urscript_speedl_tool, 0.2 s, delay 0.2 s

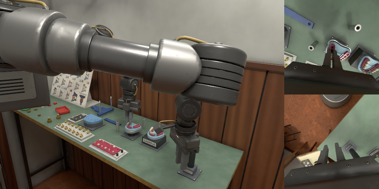R 142 449 583, 0 100 1, -31 -1 95, 23. L -57 510 1004, 0 100 0, 93 0 -36, 6. Base. Camera 587, 1 34 94, 100 -2 0

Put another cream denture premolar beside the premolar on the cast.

speedl(in_tool([0.000, 0.000, 0.000, 0.00, 0.00, 0.00]), a=5) # right
rq_move(203) # right
speedl(in_tool([0.000, 0.000, 0.000, 0.00, 0.00, 0.00]), a=5) # left
rq_move(205) # left
set_base([0.000, 0.000, 0.00])
